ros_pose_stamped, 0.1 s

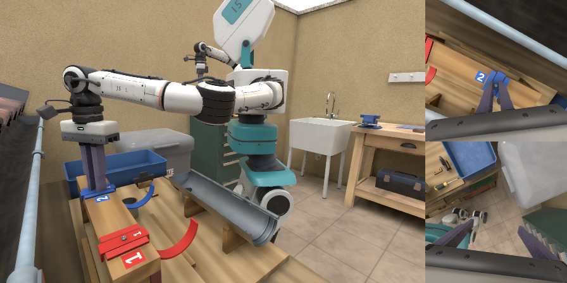R 261 -355 422, 0 0 -100, 0 -100 0, 128. L 550 418 200, 0 0 -100, 93 -37 0, 15. Base. Camera 302 930 438, -9 -97 -24, -100 9 1
right_pose: {position: {x: 0.2609, y: -0.3548, z: 0.4219}, orientation: {x: -1.000, y: 0.000, z: 0.000, w: 0.000}}
right_gripper: {position: 0.1280}
left_pose: {position: {x: 0.5500, y: 0.4182, z: 0.1995}, orientation: {x: -0.827, y: -0.562, z: 0.001, w: 0.001}}
left_gripper: {position: 0.0151}
base: {forward: 0.0000, left: 0.0000, turn_left: 0.000}

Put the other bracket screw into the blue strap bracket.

right_pose: {position: {x: 0.2608, y: -0.3547, z: 0.4219}, orientation: {x: -1.000, y: 0.000, z: 0.000, w: 0.000}}
left_pose: {position: {x: 0.5490, y: 0.4179, z: 0.1996}, orientation: {x: -0.661, y: -0.751, z: 0.001, w: 0.001}}
